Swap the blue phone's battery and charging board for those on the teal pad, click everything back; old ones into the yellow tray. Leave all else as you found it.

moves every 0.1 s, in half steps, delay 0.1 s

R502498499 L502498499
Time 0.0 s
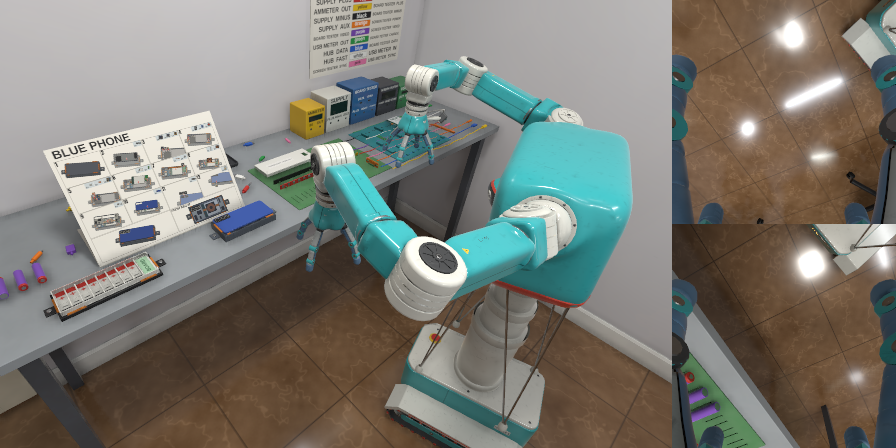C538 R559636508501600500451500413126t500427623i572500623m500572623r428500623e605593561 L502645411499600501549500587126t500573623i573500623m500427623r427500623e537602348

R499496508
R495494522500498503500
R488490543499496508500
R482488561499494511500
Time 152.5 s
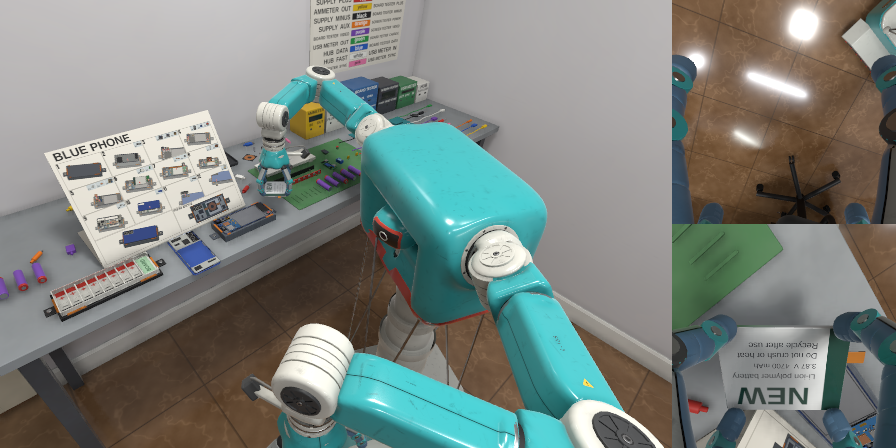C538 R463661497500600500435500424080t500454623i548500623m500548623r453500623e489607561 L493645305499600500472500596126t500573623i573500623m500427623r427500623e569603287

B521497403
B521494406
B522491413
B522488422
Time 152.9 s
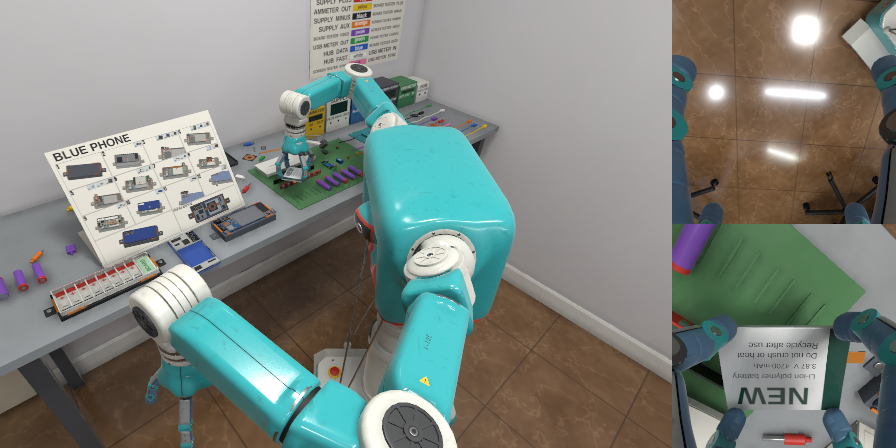C538 R477661519500600500416500446080t500454623i548500623m500548623r453500623e519607573 L451645327499600500500500600126t500573623i573500623m500427623r427500623e519603288

B522486435
L503496497 B521483444
R500496500 B521481446
B520479448
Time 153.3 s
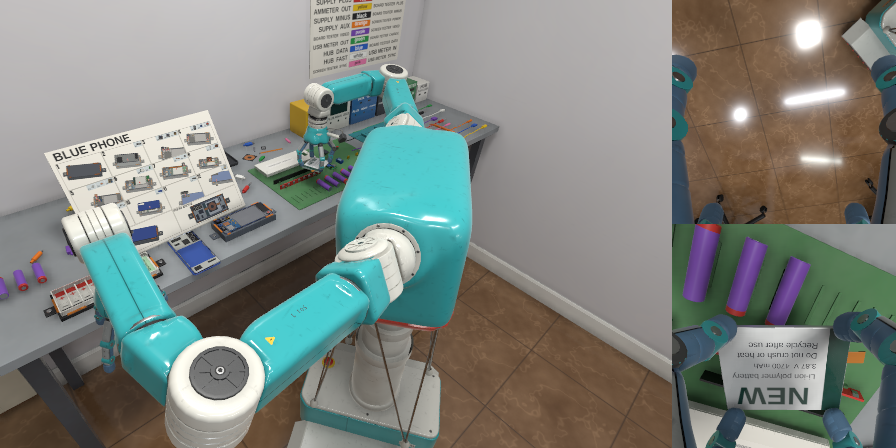C538 R492661536500600500405500468080t500454623i548500623m500548623r453500623e549607577 L419645356499600500526500597126t500573623i573500623m500427623r427500623e473603302

B518477451
B516475457
B515473463
R500498500 B513471468
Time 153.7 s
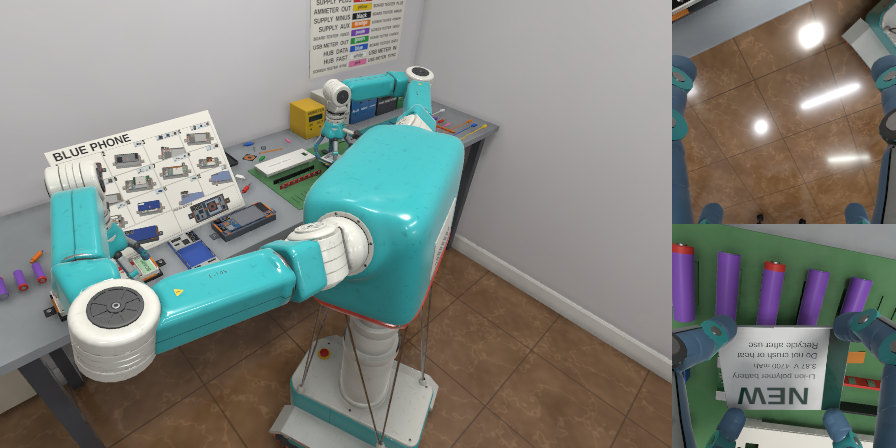C538 R506661546500600500401500488080t500454623i548500623m500548623r453500623e570607575 L398645384499600501544500590126t500573623i573500623m500427623r427500623e439602321

L502498499 B511470474
B509468480
R500498500 B506467488
B504465495
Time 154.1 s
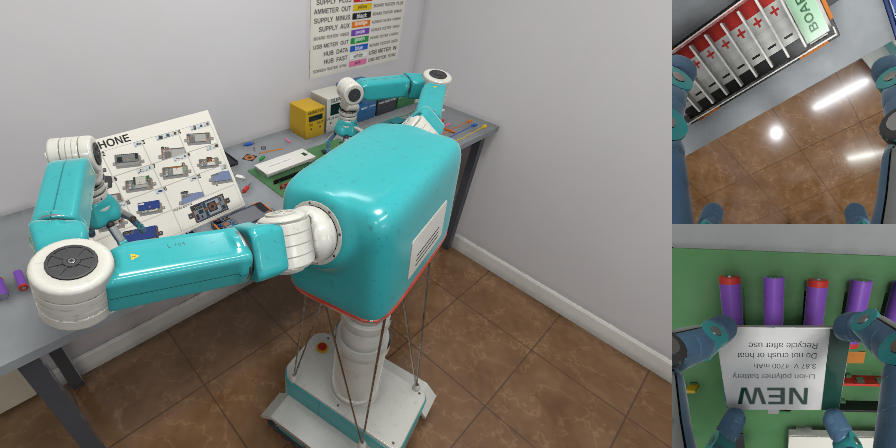C538 R515661551500600500400500501080t500454623i548500623m500548623r453500623e583607571 L386645405499600501556500583126t500573623i573500623m500427623r427500623e418602338

L503498497 B502464501
B500463509
R500496497
hold
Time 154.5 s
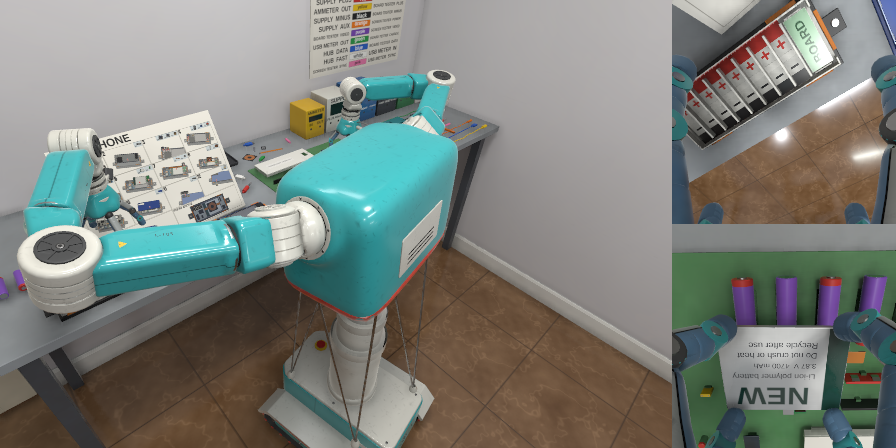C538 R516661553500600500400500504080t500454623i548500623m500548623r453500623e587607570 L384645411500600501558500581126t500573623i573500623m500427623r427500623e411602344

L502496496
hold
hold
hold
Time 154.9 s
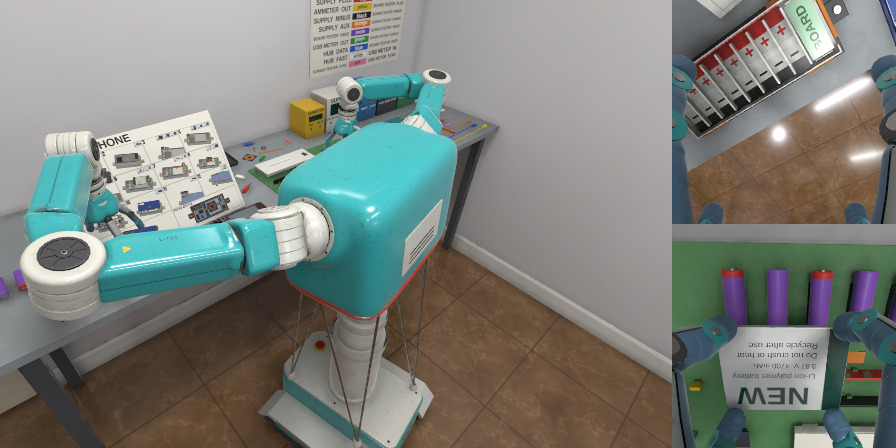C538 R514661552500600500400500502080t500454623i548500623m500548623r453500623e583607571 L384645408499600501557500582126t500573623i573500623m500427623r427500623e414602342

R488498489 B500500500
R476498476
R453500458
R451498442500502500500 L504496505
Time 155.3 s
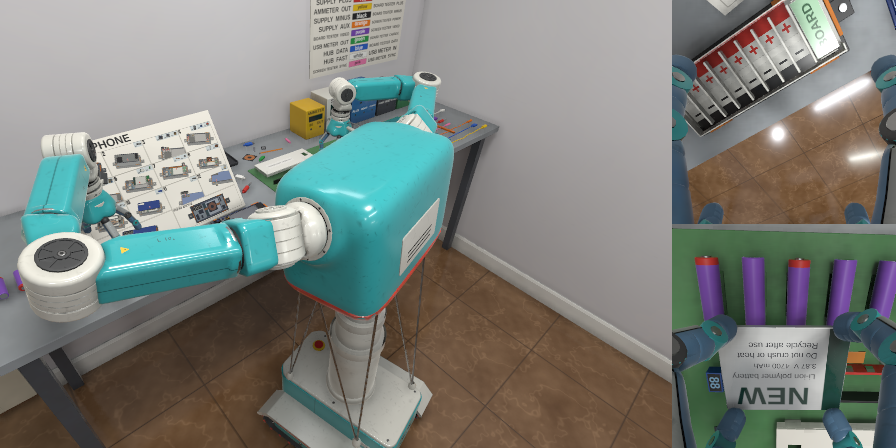C538 R507662550500600500400500502080t500454623i548500623m500548623r453500623e577611574 L383645407500600501556500583126t500573623i573500623m500427623r427500623e414602341

R442498428
R427500422
R424500418e367524494 L500500497
R428500417e375504485
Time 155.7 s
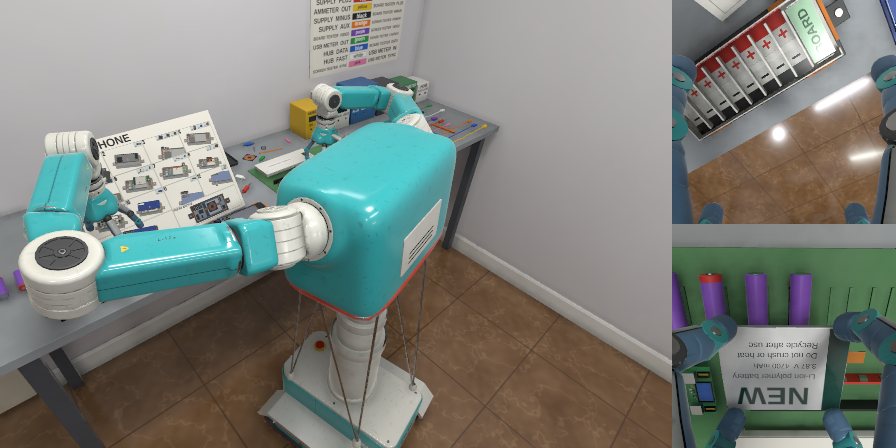C538 R495662534501600500400501503080t500454623i548500623m500548623r453500623e555621576 L384645408500600500557500582126t500573623i573500623m500427623r427500623e413603342

R428500417e380490475 L503496495
R427500418e387486468
R427500418e392494458 L500498497
R428500417498502501500
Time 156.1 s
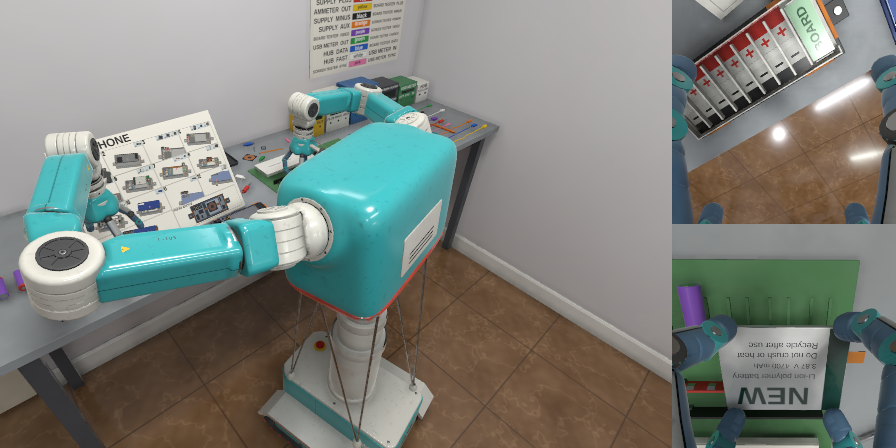C538 R481663518501600500400501503080t500454623i548500623m500548623r453500623e529620571 L384645408499600501557500582126t500573623i573500623m500427623r427500623e413602342

R429500418
R429500418
R429500418
R429500418
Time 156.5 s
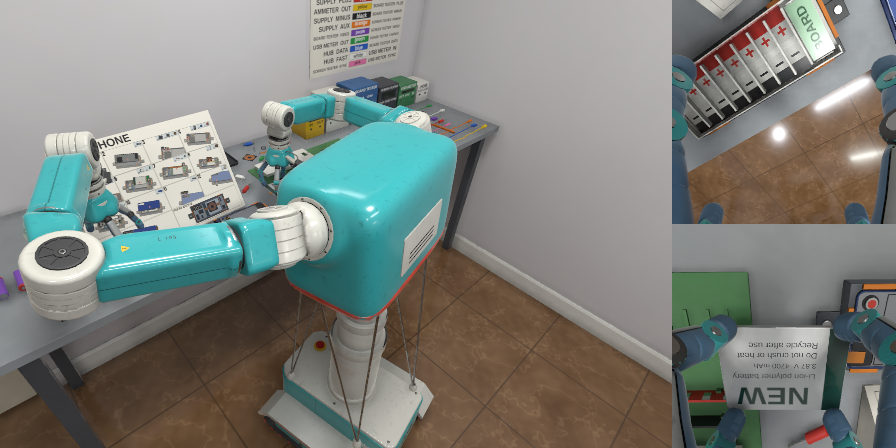C538 R465663501501600500400501504080t500454623i548500623m500548623r453500623e507621558 L384645408499600501557500582126t500573623i573500623m500427623r427500623e414602341

R431500420501502502500
R432502421
R442510431
R455518447
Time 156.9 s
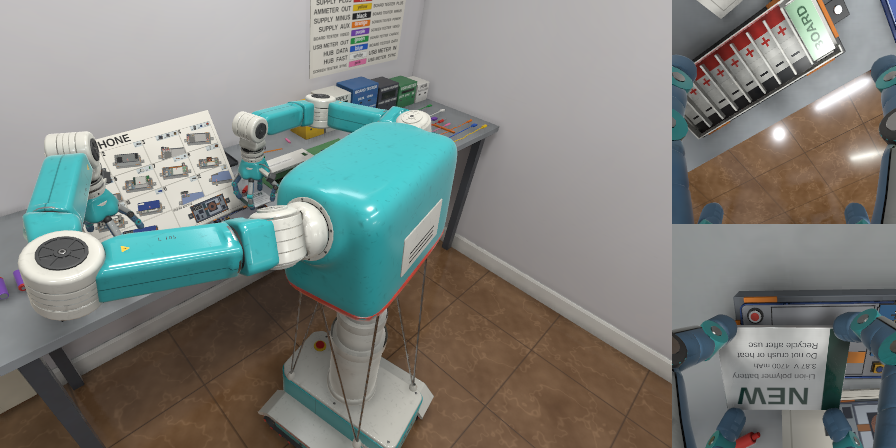C538 R448665482501600500400501505080t500454623i548500623m500548623r453500623e492620541 L384645408499600501557500582126t500573623i573500623m500427623r427500623e414602341

R475524469
R492524486
R499516498
R500504500
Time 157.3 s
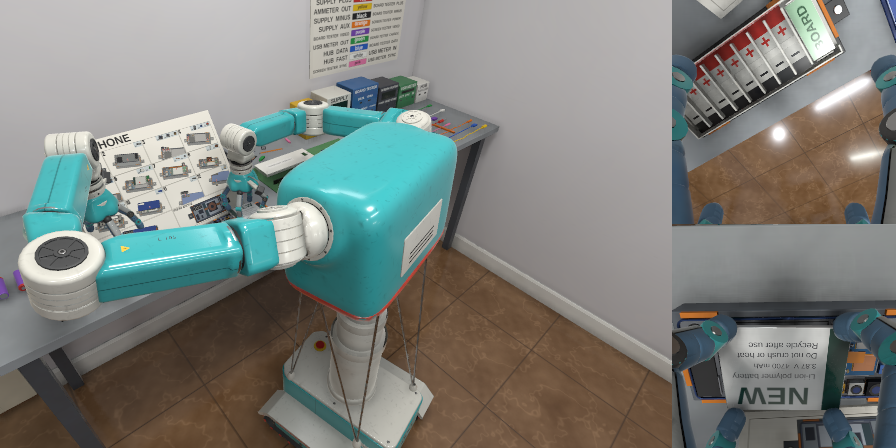C538 R443670476500600500400500505080t500454623i548500623m500548623r453500623e487622532 L384645408499600501557500582126t500573623i573500623m500427623r427500623e414602342

hold
hold
R504502505494498499500
R505508509492498499500
R503510510492496499500
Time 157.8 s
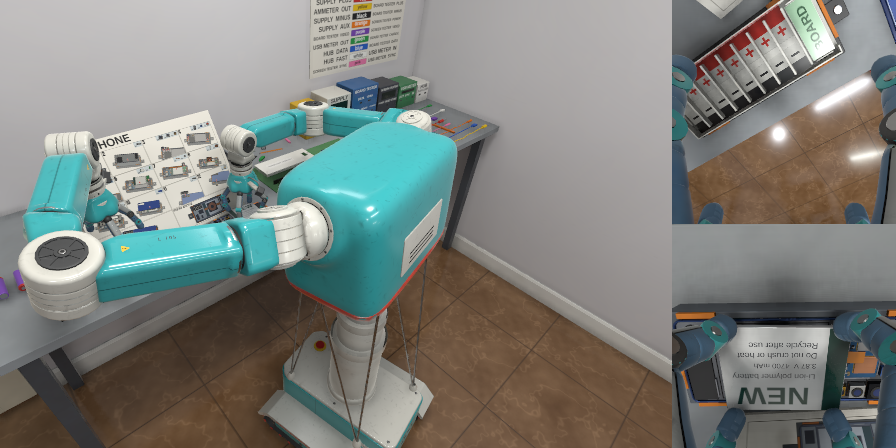C538 R443671476500600500400500505080t500454623i548500623m500548623r453500623e487624533 L384645408499600501557500582126t500573623i573500623m500427623r427500623e414602342

R502508509492496499500
R502508506
R501506502
R502504499
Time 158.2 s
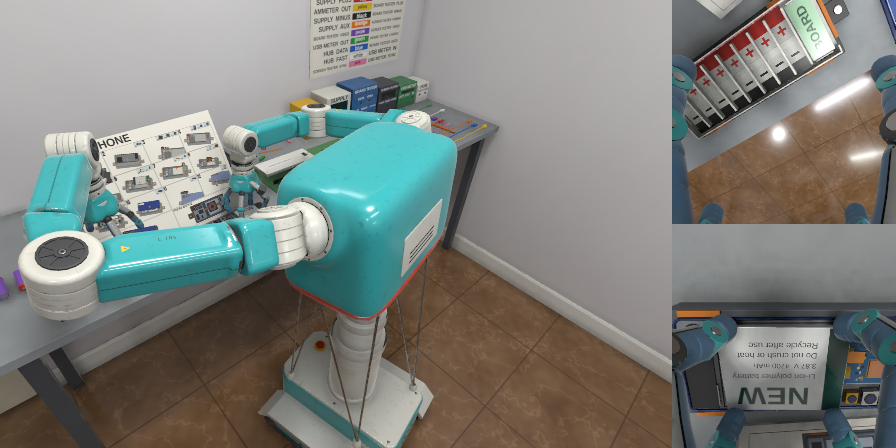C538 R443674478501600493400501503080t500454623i548500623m500548623r453500623e490627536 L384645408499600501557500582126t500573623i573500623m500427623r427500623e414602342

R502504499
R503504503
R504504505
R503504507
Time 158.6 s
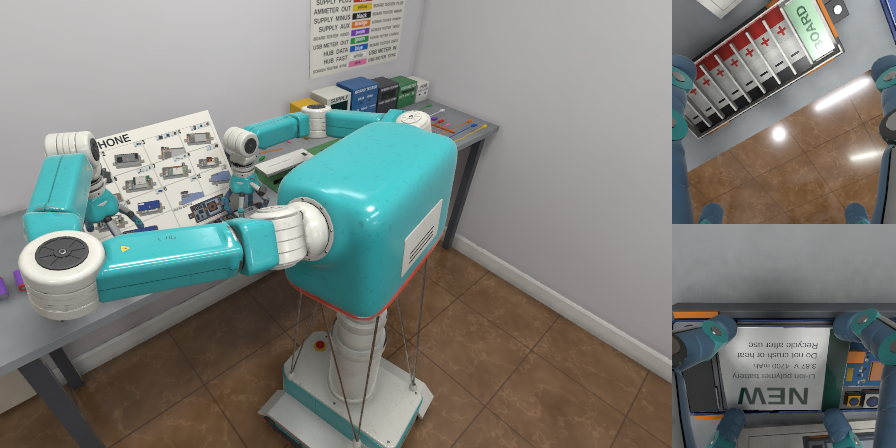C538 R443674478501600493400501503080t500454623i548500623m500548623r453500623e490627536 L384645408499600501557500582126t500573623i573500623m500427623r427500623e414602342

R502504509
R501506504500502497500
R500510503503502495500
R501514502505502496500
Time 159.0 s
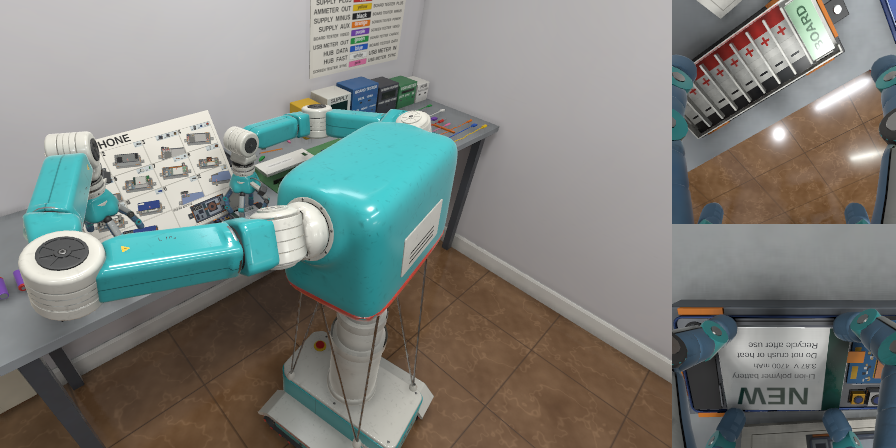C538 R443674479501600494400501503080t500454623i548500623m500548623r453500623e490627536 L384645408499600501557500582126t500573623i573500623m500427623r427500623e414602341

R501516502506500501500
R503518500505500503500
R503520500503500503500
R501520502 L500498500
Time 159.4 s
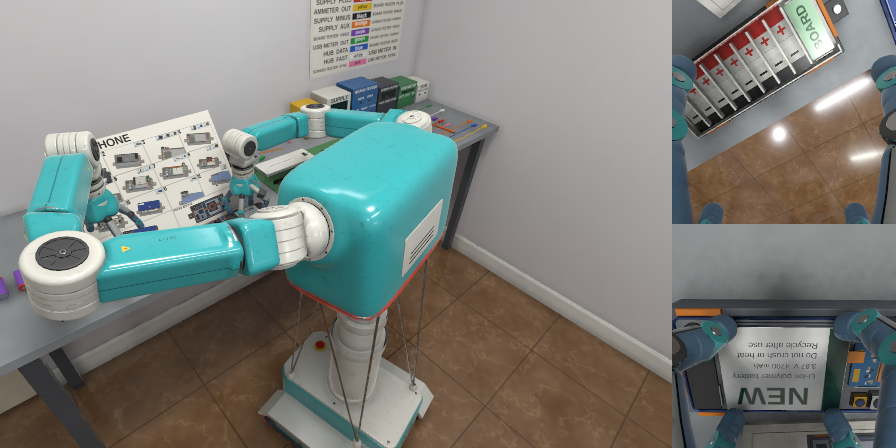C538 R443675479501600499400501503080t500454623i548500623m500548623r453500623e489626534 L384645408499600501557500582126t500573623i573500623m500427623r427500623e414602341

hold
R501520502500500500500
hold
Rt500510499r518500498
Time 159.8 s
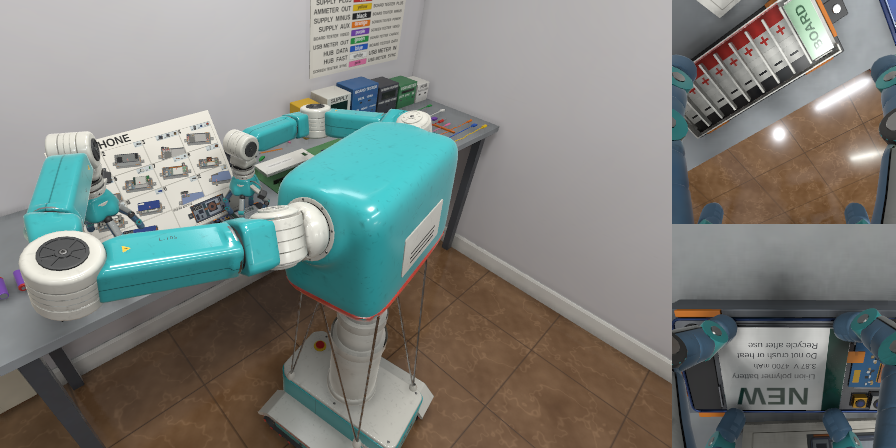C538 R443675479500600500400500503080t500454623i548500623m500548623r453500623e489626534 L385645408499600501557500582126t500573623i573500623m500427623r427500623e414602341

R501512502t500507500i487500499m500486499r513500499
R501506502t500501500i496500500m500496500r504500500
R501504502t500496500i502500500m500502500r497500500
R501502502t500495500i503500500m500503500r496500500
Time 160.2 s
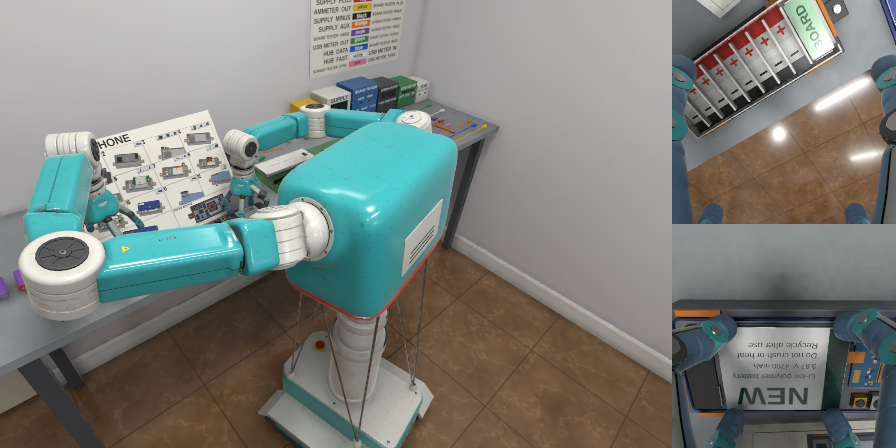C538 R443675479500600500400500503080t500454623i548500623m500548623r453500623e489626534 L384645408499600501557500582126t500573623i573500623m500427623r427500623e414602341

R501494502t500495500i504500500m500504500
R501484502t500495500r495500500
R503478500i502500500m500502500r498500500
R502478499t500499500
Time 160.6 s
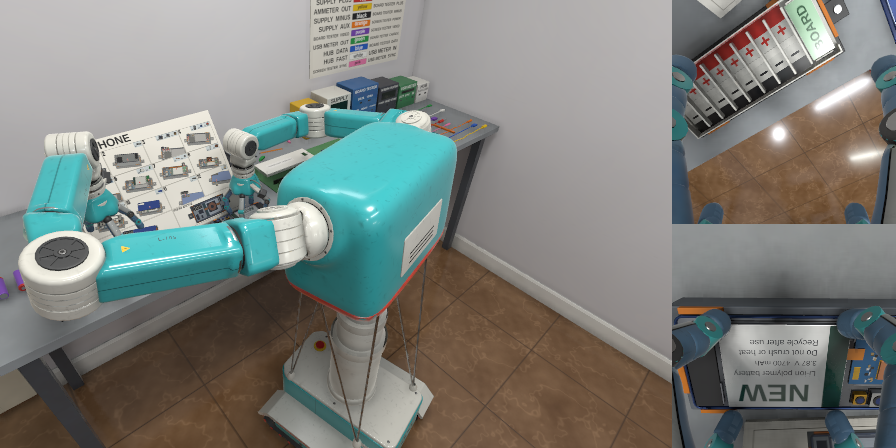C538 R443674479500600500400500503088t500449623i551500623m500551623r449500623e489625535 L384645408499600501557500582126t500573623i573500623m500427623r427500623e414602341

R502480499t500501500i499500500m500499500r501500500
R500484500
R502488499
R502494499t500501500
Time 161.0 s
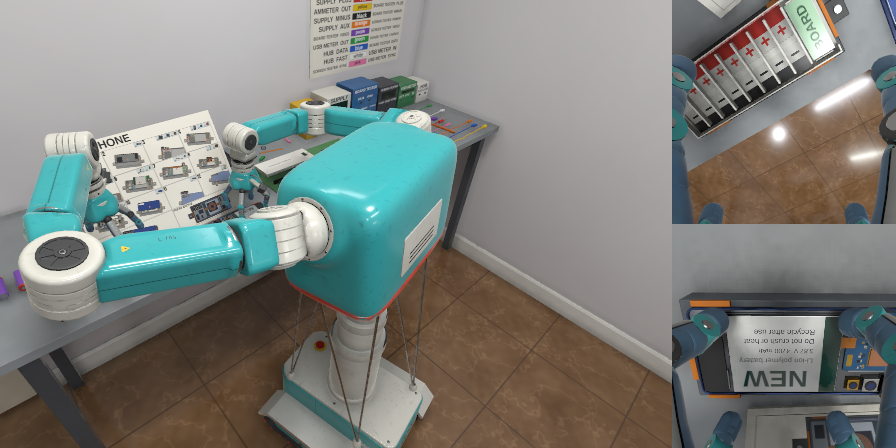C538 R443670479500600500400500503089t500448623i551500623m500551623r449500623e488623535 L384645408499600501557500582126t500573623i573500623m500427623r427500623e414602341

hold
hold
hold
Ri501500500
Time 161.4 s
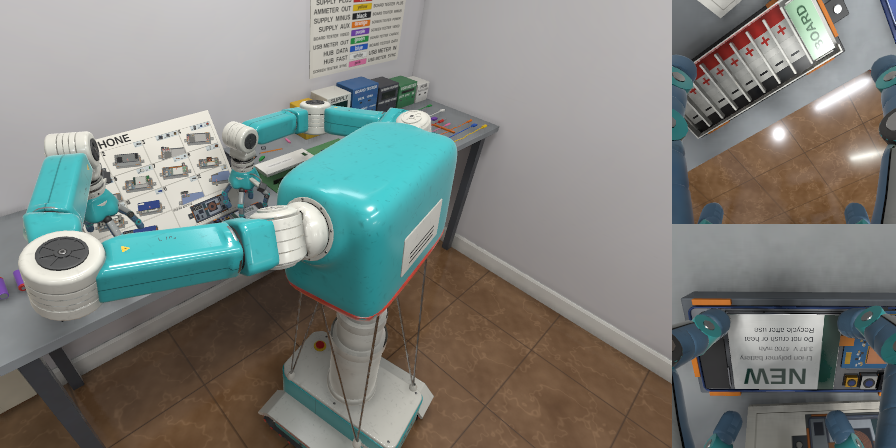C538 R443670479500600500400500503088t500449623i551500623m500551623r449500623e488623535 L384645408499600501557500582126t500573623i573500623m500427623r427500623e414602341

Rt500497501i507500500m500503501r494500500
Rt500490501i518500499m500511501r480500499
Rt500483501i533500493m500518501r469500495
Rt500484500i532500491m500518499r463500487
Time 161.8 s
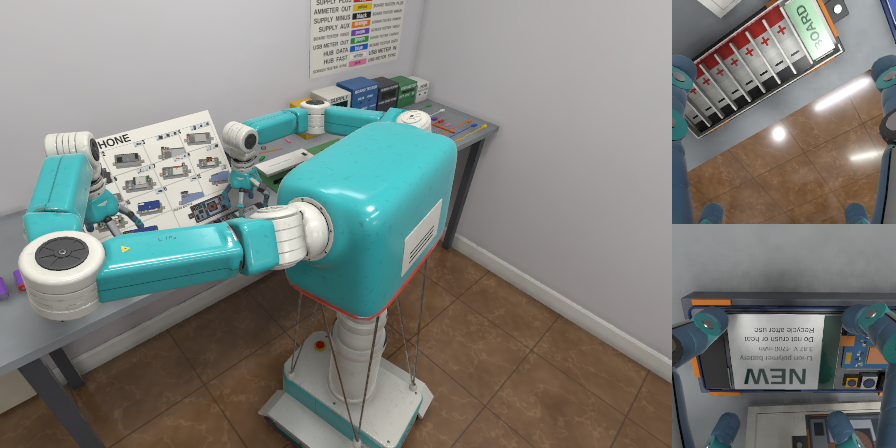C538 R443670479500600500400500503095t500446624i557500624m500554624r443500623e488623535 L384645408499600501557500582126t500573623i573500623m500427623r427500623e414602341

Ri526500489m500513498r476500489
Rt500494499i514500491r486500491
Ri509500493r493500495
Rt500498499i506500495m500501500
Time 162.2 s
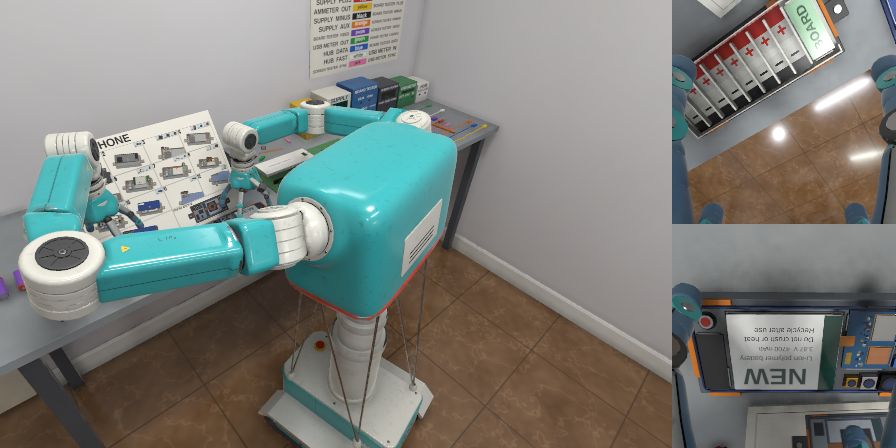C538 R443670479500600500400500503126t500430624i590500613m500572623r410500613e488623535 L384645408499600501557500582126t500573623i573500623m500427623r427500623e414602341

R504496502t500504499m500495500r496500497
R512494511t500512500m500487500
R523492525t500512500e517496530
R541488544501498502500t500511500m500489500r499500499e530492550
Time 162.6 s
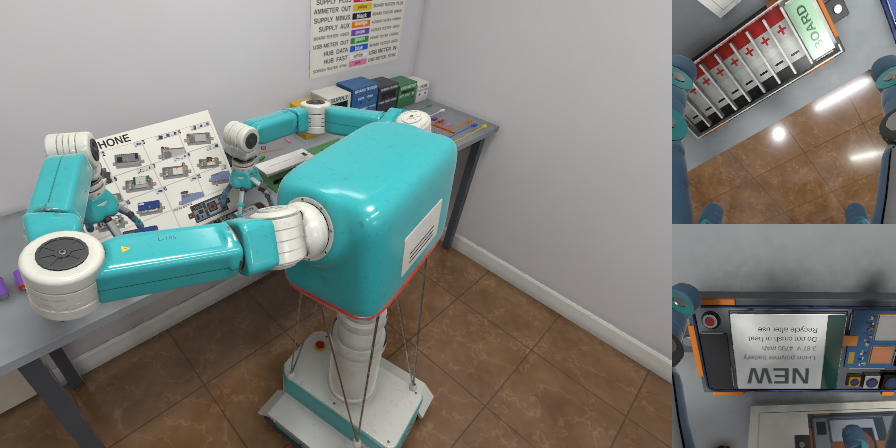C538 R444669480500600500400500503121t500433623i596500609m500567624r405500609e489623536 L384645407499600501557500582126t500573623i573500623m500427623r427500623e414602341

R553486560501494502500t500507500m500489500
R560484572500492500500t500505500m500488500
R562486581500492500500t500504500m500488500
R560486588502490499500t500505500m500488499
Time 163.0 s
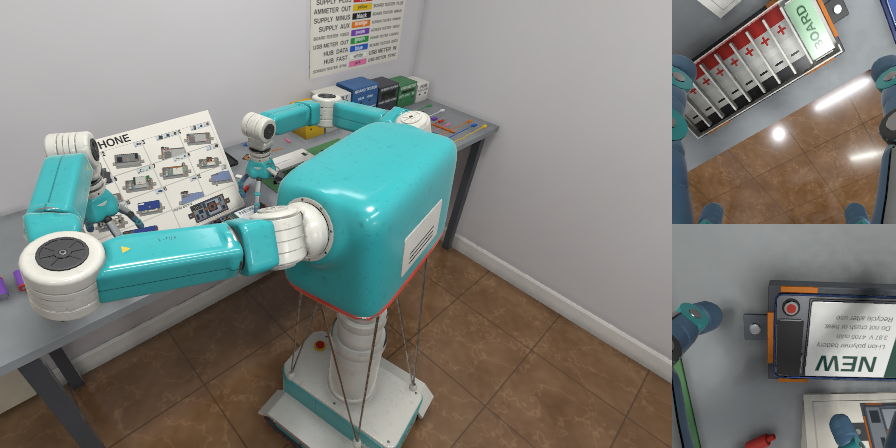C538 R455667492499600500400499499095t500444623i596500608m500553623r404500609e498622549 L384645408499600501557500582126t500573623i573500623m500427623r427500623e414602341

R555488591502490499500t500507500m500488495
R551490592499488498500t500508500m500488492
R549490594500486500500t500508500m500487489
R549490594502484499500t500508498m500489492
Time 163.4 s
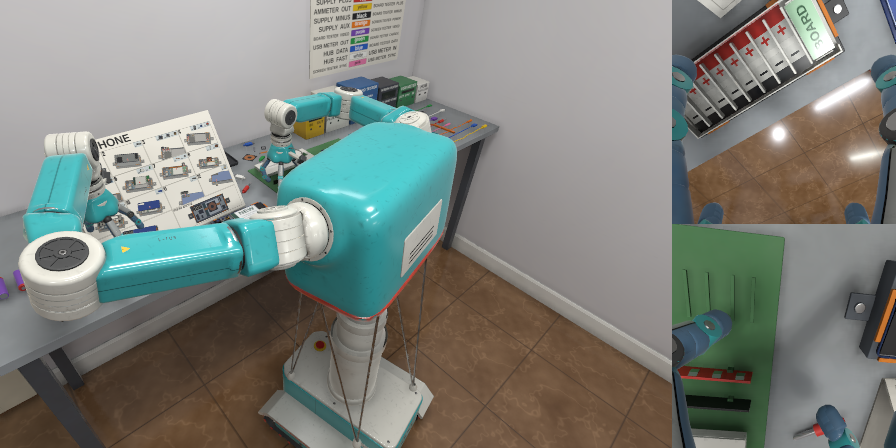C538 R465665509499600500400499493077t500450623i596500608m500540621r404500608e516621564 L384645408500600501557500582126t500573623i573500623m500427623r427500623e414602341

R549490594502484499500t500508495m500489495
R549492594500482500500t500510492m500490498
R551494595500482500500t500512489m500487499
R551492595502482499500t500512492m500489500
